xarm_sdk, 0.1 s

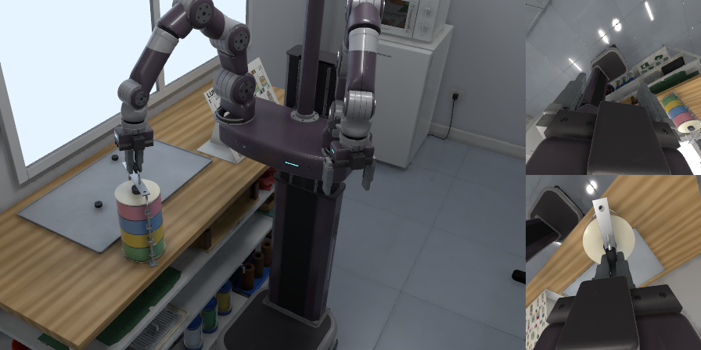R 414 -291 307, 8 -4 -100, 87 -49 9, 15. L 269 283 387, 1 0 -100, 71 -71 0, 94. Base. Camera 1352 652 1174, -72 -41 -56, -51 86 4
right.set_servo_cartesian([413.8, -291.0, 307.2, 174.9, -0.3, 60.4])
right.set_gripper_position(134)
left.set_servo_cartesian([269.3, 283.1, 387.1, 179.8, -0.2, 44.9])
left.set_gripper_position(850)
base.move(0.0, 0.0, 0.0)

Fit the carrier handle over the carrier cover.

right.set_servo_cartesian([410.5, -289.6, 301.0, 175.3, -0.2, 60.0])
right.set_gripper_position(0)
left.set_servo_cartesian([269.2, 283.1, 387.2, 179.8, -0.2, 44.9])
